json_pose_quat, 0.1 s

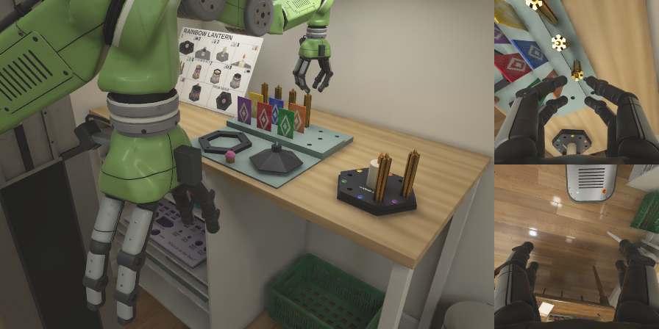R 362 -140 225, 0 0 -100, 0 100 0, 126, tips 18 -74 147, 18 74 147, -18 74 147, -18 -74 147. L 231 768 161, 0 0 -100, 70 72 0, 27, tips 19 21 146, 18 -22 147, -18 -22 147, -18 21 147. Base. Camera 586 -384 501, -40 79 -46, 89 45 1
{"right": {"position": [0.362, -0.140, 0.225], "rotation": [0.001, 0.000, -1.000, 0.000], "gripper": 0.126, "thumb": [0.018, -0.074, 0.147], "index": [0.018, 0.074, 0.147], "middle": [-0.018, 0.074, 0.147], "ring": [-0.018, -0.074, 0.147]}, "left": {"position": [0.231, 0.768, 0.161], "rotation": [0.001, -0.376, -0.927, -0.001], "gripper": 0.027, "thumb": [0.019, 0.021, 0.146], "index": [0.018, -0.022, 0.147], "middle": [-0.018, -0.022, 0.147], "ring": [-0.018, 0.021, 0.147]}, "base": [0.000, 0.000, 0.000]}

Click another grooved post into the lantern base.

{"right": {"rotation": [0.000, 0.000, -1.000, 0.000]}, "left": {"position": [0.231, 0.769, 0.155], "index": [0.018, -0.021, 0.146]}}
